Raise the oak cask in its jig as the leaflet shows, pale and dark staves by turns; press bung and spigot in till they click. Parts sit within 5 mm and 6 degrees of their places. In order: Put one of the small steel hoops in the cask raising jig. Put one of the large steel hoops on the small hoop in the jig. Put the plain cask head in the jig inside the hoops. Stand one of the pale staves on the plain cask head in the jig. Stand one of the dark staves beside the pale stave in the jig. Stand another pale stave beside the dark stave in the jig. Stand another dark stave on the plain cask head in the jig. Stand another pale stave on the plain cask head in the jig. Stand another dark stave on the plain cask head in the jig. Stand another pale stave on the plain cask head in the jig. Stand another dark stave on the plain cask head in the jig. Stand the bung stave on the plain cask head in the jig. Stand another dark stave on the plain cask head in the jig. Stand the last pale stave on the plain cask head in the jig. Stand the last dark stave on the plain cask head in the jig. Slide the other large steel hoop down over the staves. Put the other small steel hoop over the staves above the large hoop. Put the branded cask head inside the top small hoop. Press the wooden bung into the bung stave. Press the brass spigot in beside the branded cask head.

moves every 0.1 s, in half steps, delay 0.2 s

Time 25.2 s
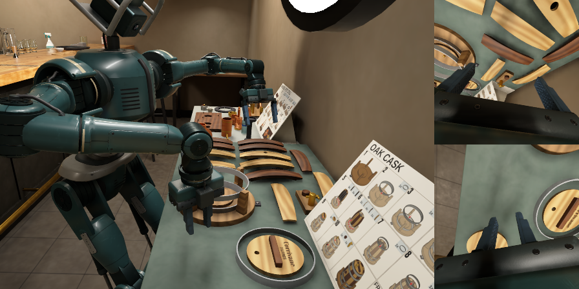C520 R492605384503600506592495540034e418538367 L545581528517590459592500538110e492538611

R495504370494552506500e502500500
R495504388496546506500e512498502
R496502414496536504500e516500502
R500500452496520502500e512500502
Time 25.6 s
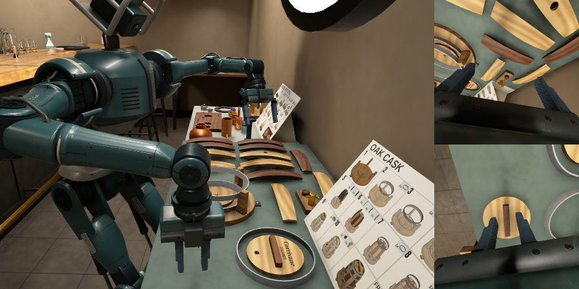C520 R491606360500600502600500507034e417538367 L545581527517590460592500538110e492538611

R502500486
hold
R500500502
R500506502
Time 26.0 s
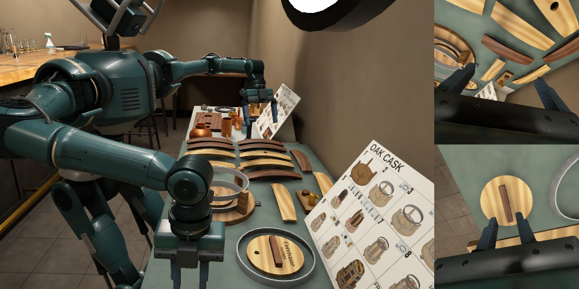C520 R491606354499600501600501499034e419538367 L545581528517590460592500538110e492538611

R500534500
R498562500500498498500
R498570500
R500562500
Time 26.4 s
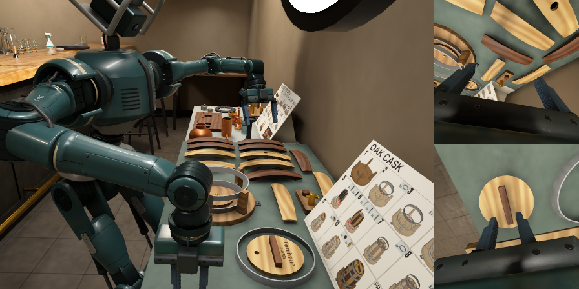C520 R491613354500600501600500499034e419541367 L545581528517590460592500538110e492538611

R502554500
R500546500
R500530500
R500512500498500500466
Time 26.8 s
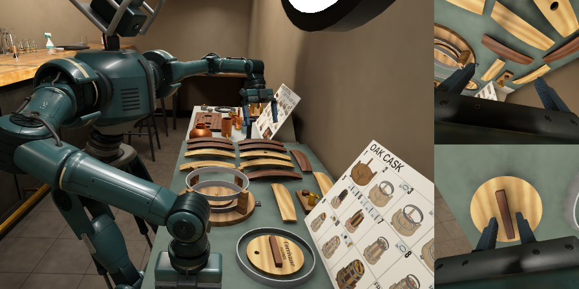C520 R491627354500600501600500500034e421546368 L545581528517590460592500538110e492538611

hold
R500500500500500500500
hold
R500500500
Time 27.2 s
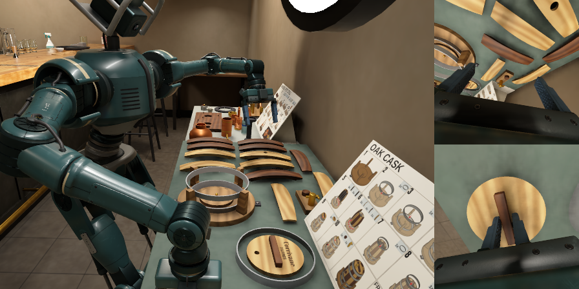C520 R491627354500600500600500500016e421547368 L545581528517590460592500538110e492538611

hold
R500494500
R500466500
R500436506
R504428532
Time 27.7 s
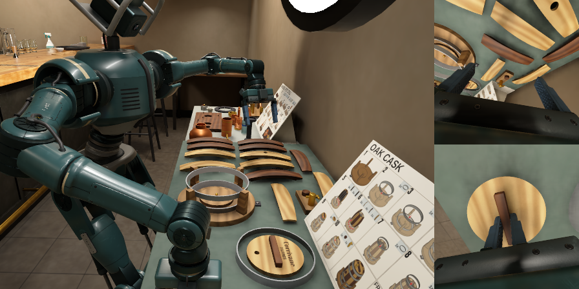C520 R491623354500600500600500500015e421545368 L545581527517590460592500538110e492538611

R508436564e490468498 Le500502500
R512454592
R513468610
R513476620500498500500
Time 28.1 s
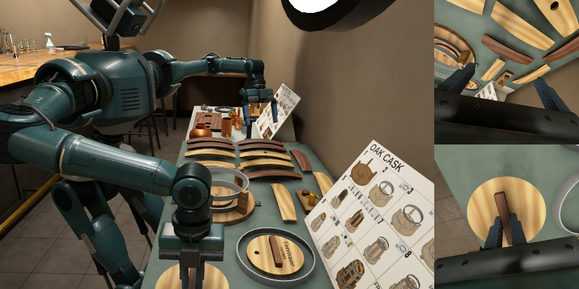C520 R492611366500600500600500499015e418539367 L545581528517590460592500538110e492538611

R515476622
R515478622e542486512
R515482622e550484516
R515484624e560486522
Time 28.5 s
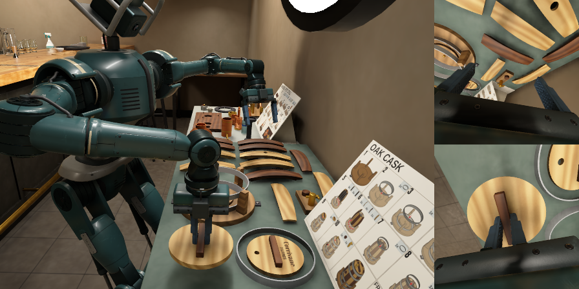C520 R495606396501600500600499500015e425537369 L545581528517590460592500538110e492538611

R515486624502498500500e566488528
R513486620
R513486620
R515486622
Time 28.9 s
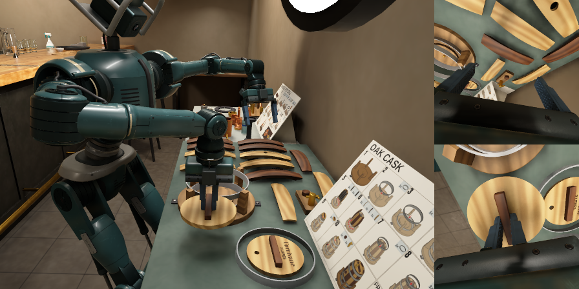C520 R498602424500600500600500501015e439534375 L545581527517590460592500538110e492539611

R515486620
R515488622
R513490616500498500500
R510498592e556492562
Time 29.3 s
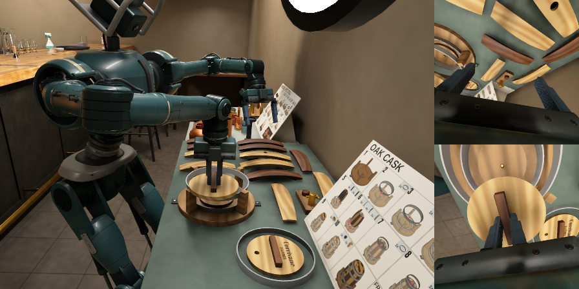C520 R501600448500600500600500501015e456533388 L545581527517590460592500538110e492538611

R508504566
R504504532
R502502508
hold
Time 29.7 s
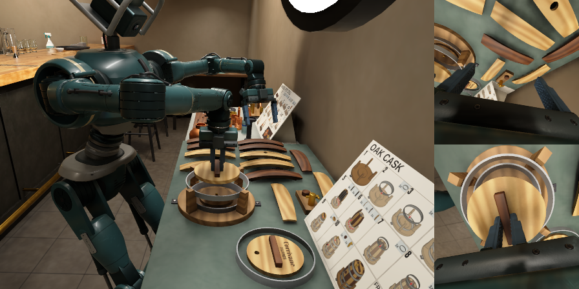C520 R502600463500600500600500502015e465532399 L545581528517590460592500538110e492538611

hold
R502530500502500502500 L504514502502482504460
R504562498 L506530504506462508460
R504574498 L508542504508448512460
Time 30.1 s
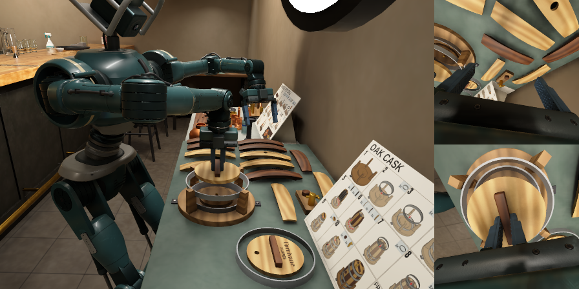C520 R503605463499600501600501502015e465534399 L545583528519591462588501547103e493538611

R502566500 L508544506508442514468
R498550500 L508546506508440512500
R498536498 L510546506508438510500
R500520500 L508546506506436508500
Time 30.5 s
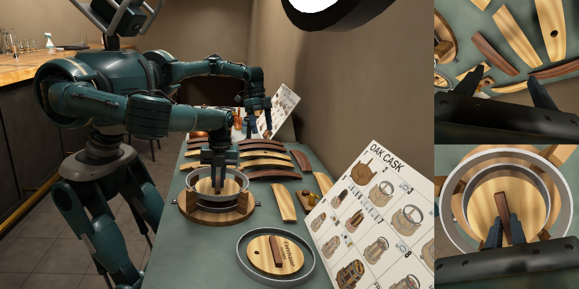C520 R503617463499600501600501502015e466542400 L547592529522594475564505576071e497539607

R502512498500502500519 L508546506506438504500
L508548506506438502500e522504474
R500502498500500500500 L508544508504438502500e524502474
R500500500 L506534506504448500500e522504476
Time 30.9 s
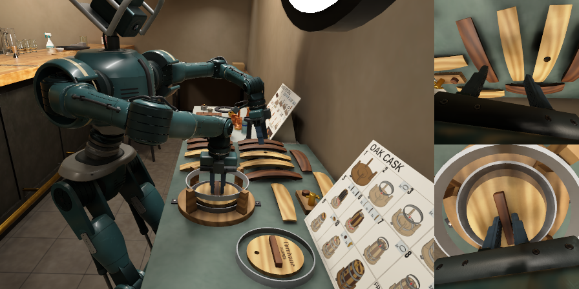C520 R503620462499600501600501501033e466544400 L549603530526596493516503599066e502541602

R500494500 L504530504504460500500
R500462500 L502516502502478500500
R500424504500498496512
R500400520504494484500
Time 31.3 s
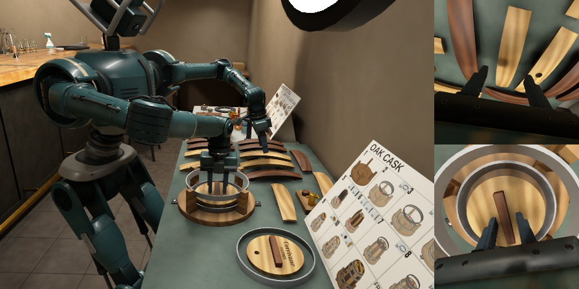C520 R503617462499600501600501502034e466542399 L550608531527596502491501600066e506542598

R500394538506488468500
R500394556510482454500
R500394572512478444500e488442498
R500398576512476440500e492448506
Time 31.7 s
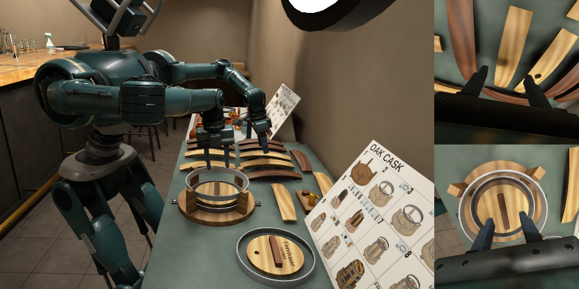C520 R503591472527596509595472511046e463530397 L550608531527596502491501600066e506542598

R498396578514476440500e494456508
R496396576514476440500
R496394574514476440500
R496408564512480450500
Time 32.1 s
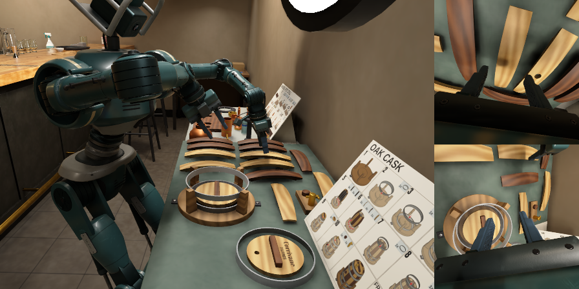C520 R502571487560576524574436521046e462519399 L550608531527596502491501600066e506542598

R496430550508486462500
R498460528506492478500
R500486508502496492500
hold
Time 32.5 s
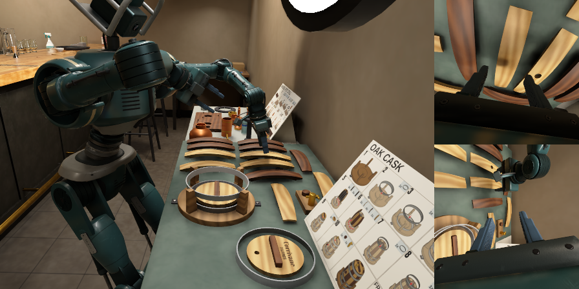C520 R501555498575554537549416523046e463516403 L550608531527596502491501600066e506542598

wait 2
R500502500
hold
R502502500
hold
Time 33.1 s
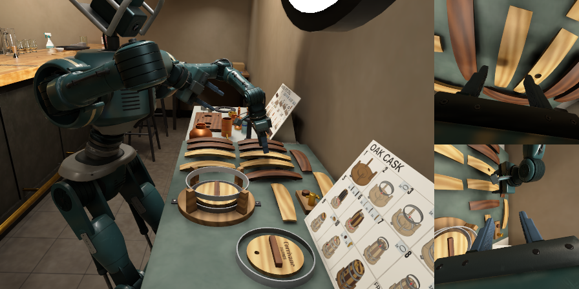C520 R501555498576554538549416523046e463516403 L550608531527596502491501600066e506542598

R500502500
hold
hold
L510530502
L520560504
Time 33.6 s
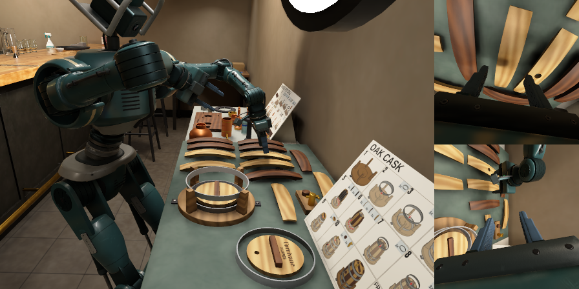C520 R501556498576554538549416523046e463516403 L550608531527596502491501600066e506542598

L520564504500500502500
L516554504
L514548502
L512544500
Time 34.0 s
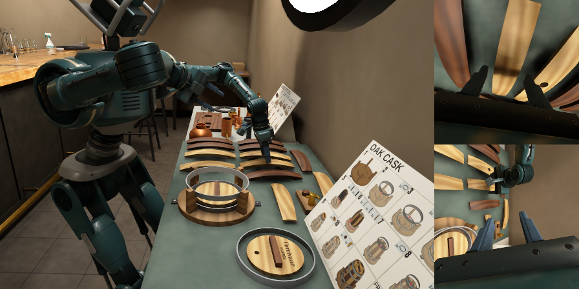C520 R501556498576554537549416523046e463516403 L554622532526597502491501600066e508546595

L508528500
L504512500500500500460e504500494
L500502500500500500460e502494498
L500500500500500498460
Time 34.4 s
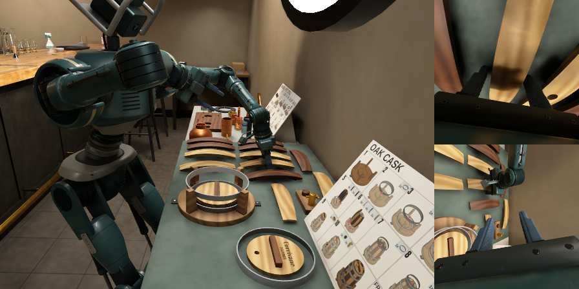C520 R501556498576554537549416523046e463516403 L556627532526597502491501600058e509548593

L500500500500500498460
L500500500500500500490
L500500500500500500490
L500494500500500500490
L498460500500498502500
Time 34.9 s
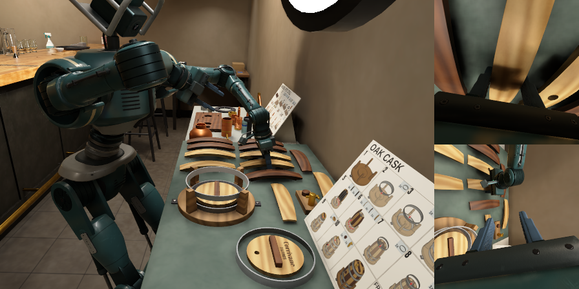C520 R501556498576554538549416523046e463516403 L556627532526596502491501600050e509548593

L494420496498498506500
L472398480494492520500
L448396464492484538500
Re500500500 L430402450488478552500e516468476
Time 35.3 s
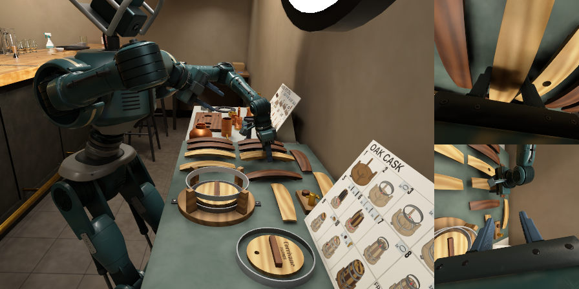C520 R501556498576554538549416523046e463516403 L553613530520598500488503599050e508543595

L418406440484476560500e520472468
L414406436484476564500e518482470
L414408436484476564500e516488472
L428418444486478556500
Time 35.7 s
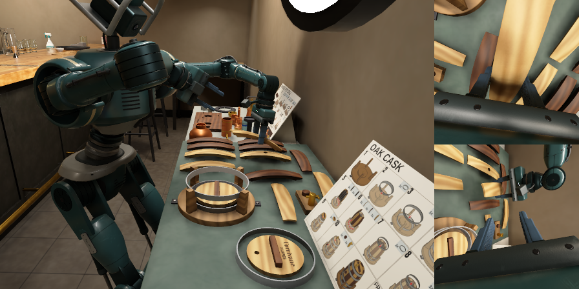C520 R501556498576554537549416523046e463516403 L536592518478597489470505595050e511538590

L444434456490482542500
L468464476494490524500
L490488492
hold
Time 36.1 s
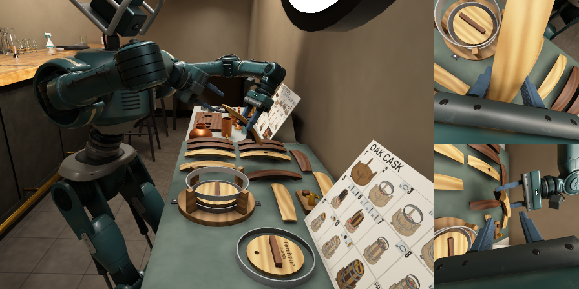C520 R501556498576554538549416523046e463516403 L524578509451584476457501590050e513537587

hold
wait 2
R520510512
R538522522
R540524522
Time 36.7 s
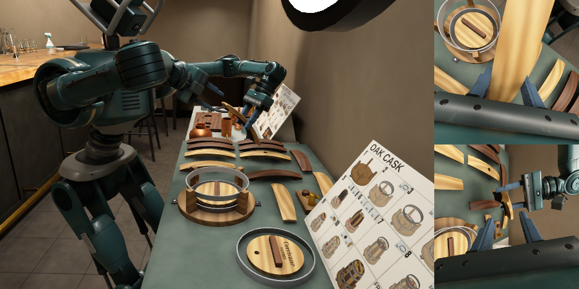C520 R503556499576554537549416523046e464517404 L524578509451584476457501590050e513537587

R532520518
R526518514
R524516510498500500460
R514510506498500500460
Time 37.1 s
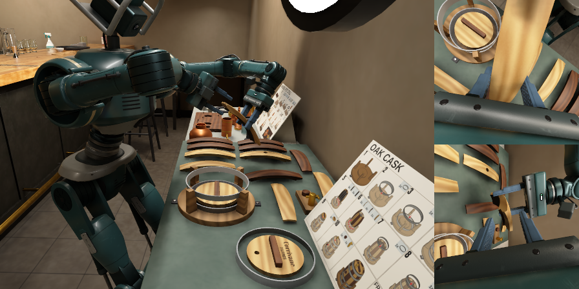C520 R510561503575554538549416523046e468521408 L524578509451584476457501590050e513537587

R504502502500500500460
R500500500502500500464
Re498494500
hold
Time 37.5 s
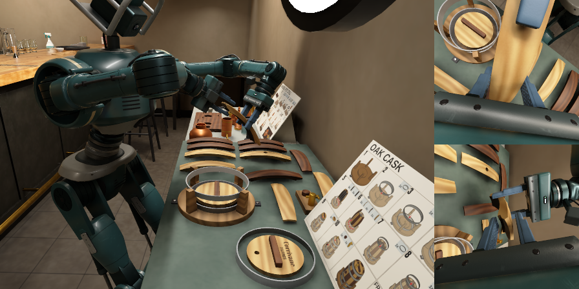C520 R512563504575554537549416524023e469522409 L524578509451584476457501590050e513537587

L498500500500500500516
hold
L500500500
hold
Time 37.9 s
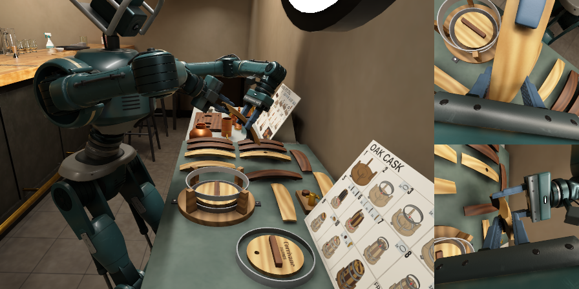C520 R512563504575554537549416523020e469521409 L524578509451584476457501590059e513537587

L504494502
L520468508
R504498496498504500500 L536438516
R532494472496518510500 L542430518
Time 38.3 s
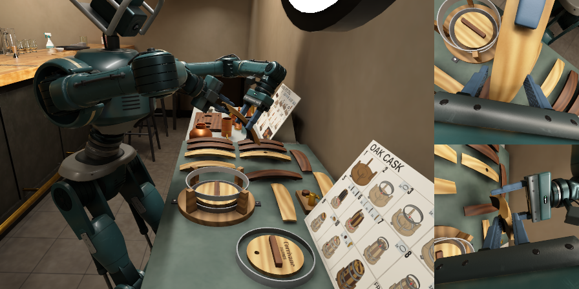C520 R512563504575554537549416523020e469521409 L525576509451584476457501590066e513536586

R562488448496532522500 L540444516500502498500
R580484424494546532500 L536504504506508482500
R582484412494552536500 L536570492510514460500e506498488
R571484402498554538500 L540608486514520446500e504506492
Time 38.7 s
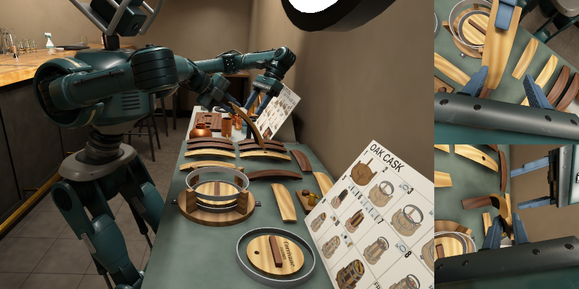C520 R524561494572567517566426513020e468517411 L534566513456587479460502591066e515532583

R555484392502556538500 L546622484516522440500e508516486
R533486386504556538500 L548624482518522438500e510520482
R515490386508558536500 L548620482516524438500
R493492388512560532500 L542602484514520446500
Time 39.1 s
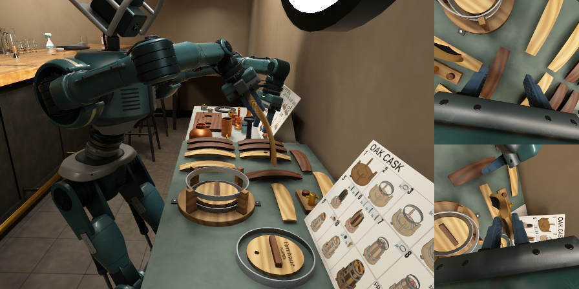C520 R537558471550586491584449481020e468514413 L544591509495600495476503597066e516535580

R473494396514560528500 L532576486510514458500
R446496410512564520500 L518542490506508476500
R426500428506566514500 L506514496502504490500
R422500450502556508500
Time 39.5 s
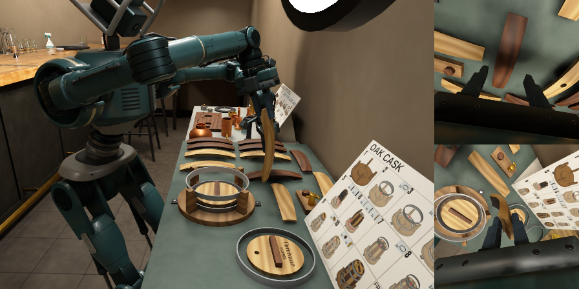C520 R533557450526595483577470444020e464514406 L551608507524597503487500599066e518540576

R430500468500544502500
R460500484500526500500
R486500496
hold
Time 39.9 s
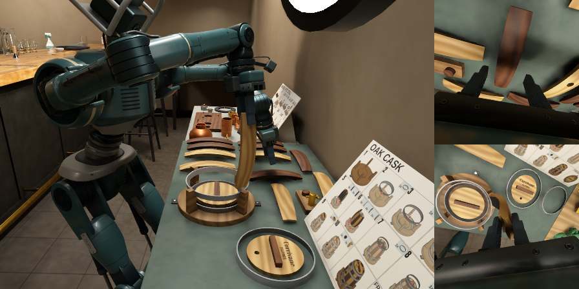C520 R518557439514597478551474418020e458513398 L552608506526596503488500599066e518540576

hold
hold
hold
hold
R500498500
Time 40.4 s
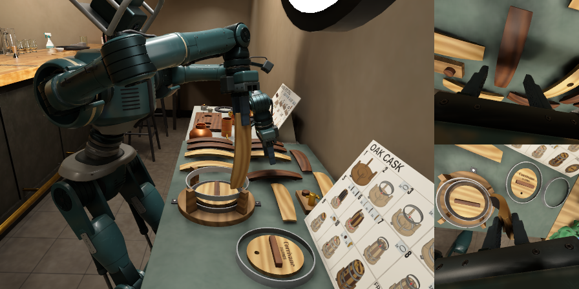C520 R518557439513597478550474417020e458513398 L552608506526596503488500599066e518540576

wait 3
R488516518 L506520502
R478534532498502498500 L514542504
R482554528 L516550504
R490564516 L516548504
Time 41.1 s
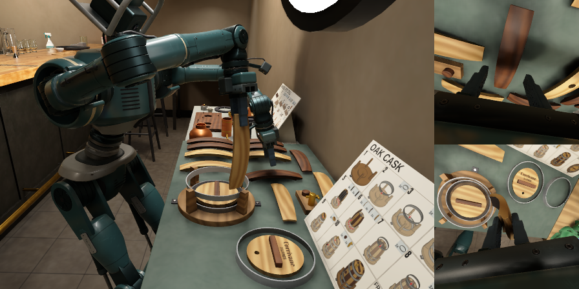C520 R515562444514596477549473417020e459514398 L554614507526596503488500599066e519543575

R496564508 L514542502e502514492
R498556504 L510536500e502510492
R498544502 L508532500e502514490
R498532502 L508530502e500512496
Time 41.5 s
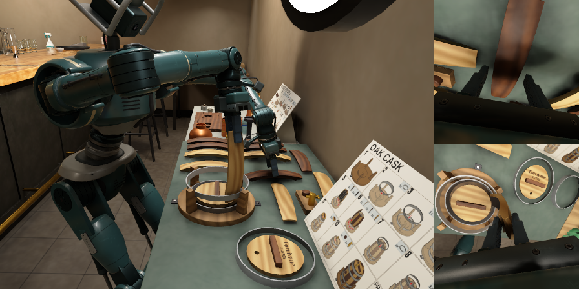C520 R514574445514596477549473417020e461520398 L556622507526596503488500599066e519546573

R498522502 L506522500
R500512500500500500516 L502512500500500500460
R500504500 L500502500498500500460
L500500500498500500460
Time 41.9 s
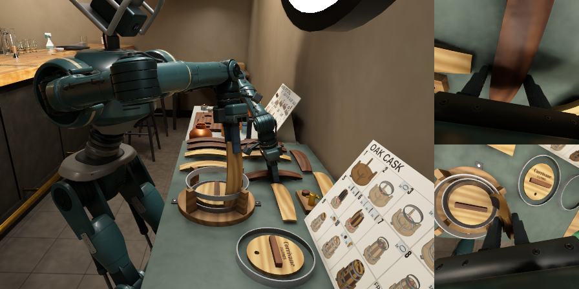C520 R513579446514596477549473417023e462523397 L557627507526596503488500599061e519548572

L500500500500500500460
L500500500500500500490
L500500500500500500490
R500494502 L500494500500500500490
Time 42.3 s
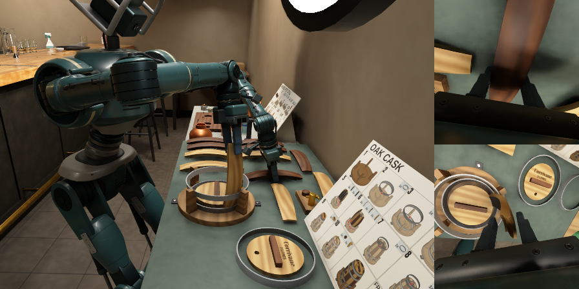C520 R513579446514596477549473417036e462523397 L558627508526596502488501599050e519549572

R494460510 L498460500500500502500
R488428520500496498510 L494420500498498506500
R484426540502476490500e488456508 L470398504494492520500
R480446556504456482500e490476502 L444394504490486538500e492458526
R480466564504444478500e486486490 L426402504488480552500e490466524
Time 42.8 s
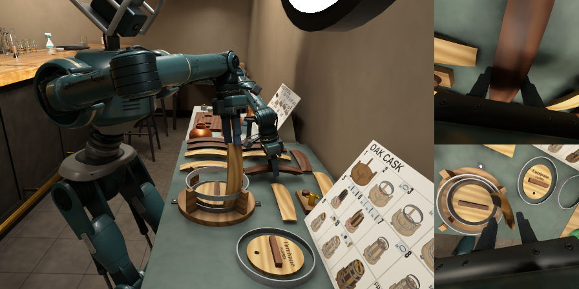C520 R511567451519596479555472421045e460516399 L554613508519598500485503599050e518543576

R482478566504438474500 L414406502486478560500e488478528
R480482566504438472500 L410408504484476564500e488486526
R480482568502438472500 L412408504484476564500
R480482570496440468500 L426418502484480556500
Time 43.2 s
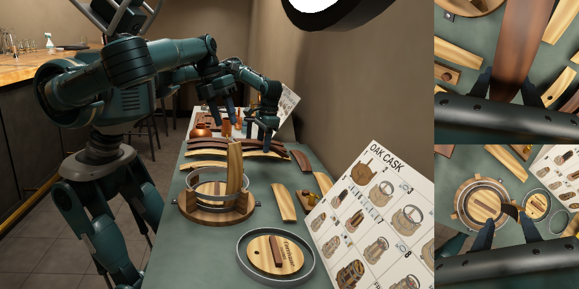C520 R507562463540591493576463446046e457514396 L539594508484598491471504596050e516537582

R480480570492442464500 L444436502488484542500
R478480570488444460500 L466464500494490526500
R478478568486448458500
R482480568486450456500 L500500500500500502500
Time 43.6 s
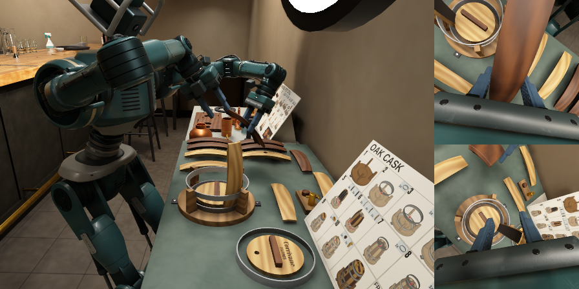C520 R502557479560578514580441485046e458514397 L525578509453585476457501590050e513537587

R488486568486452458500
R506502560490464468500
R524514548494476478500e524512524
R520512528496488490500
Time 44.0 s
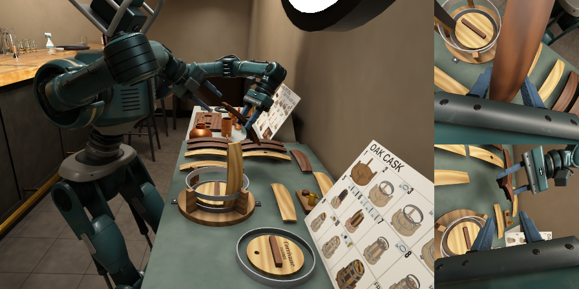C520 R498554493575559532556419518046e461514402 L524578509451584476457501590050e513537587

hold
hold
hold
hold
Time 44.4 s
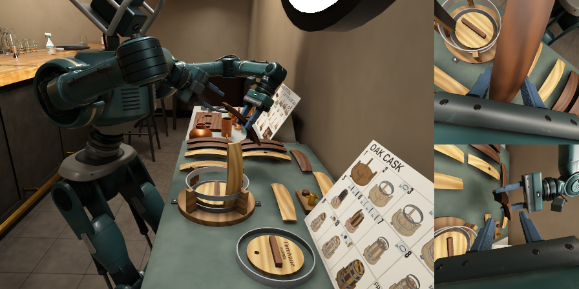C520 R501556498576554536549416524046e463514404 L524578509451584476457501590050e513537587

hold
R520512510
R538522518
R540524520
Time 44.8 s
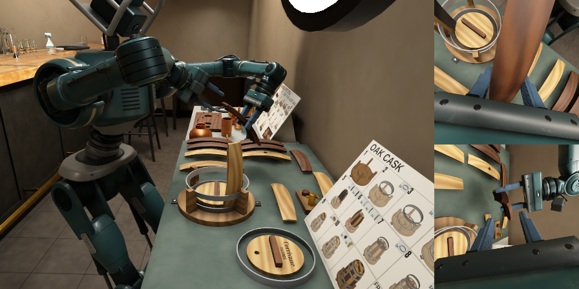C520 R503557499576554537549416524046e464515405 L524578509451584476457501590050e513537587

R532520516
R526518512
R524516510500500500460
R514510506502500500460
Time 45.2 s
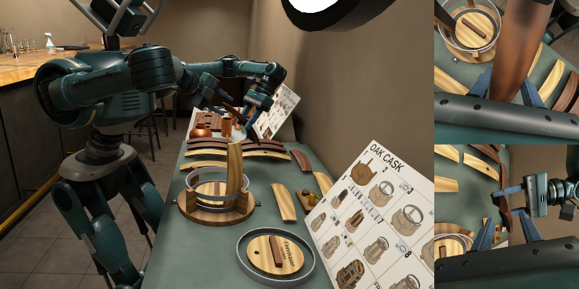C520 R511562503576554536549416524046e468519409 L524578509451584476457501590050e513537587

R504504502502500500460
R500500500500500500463
hold
hold
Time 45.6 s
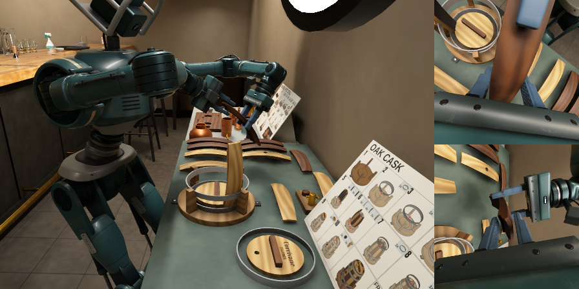C520 R512563504575554537549416524021e469521410 L524578509451584476457501590050e513537587

L500500500500500500516
hold
hold
hold
